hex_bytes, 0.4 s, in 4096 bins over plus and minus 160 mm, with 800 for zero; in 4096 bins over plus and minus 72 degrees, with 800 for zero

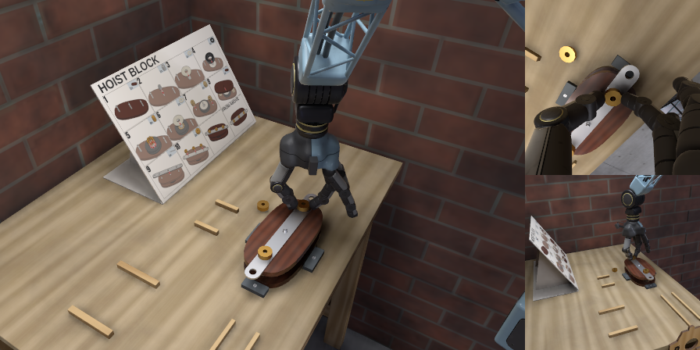R 96 612 679, -1 100 1, 100 1 3, 22, tips 0 -23 176, 30 95 176, 0 22 179, -30 99 175. Camera 688, 1 63 78, 100 -2 0

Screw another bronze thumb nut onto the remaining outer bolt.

8068027F97FA804C36F4B800800800800800800800800800800800800
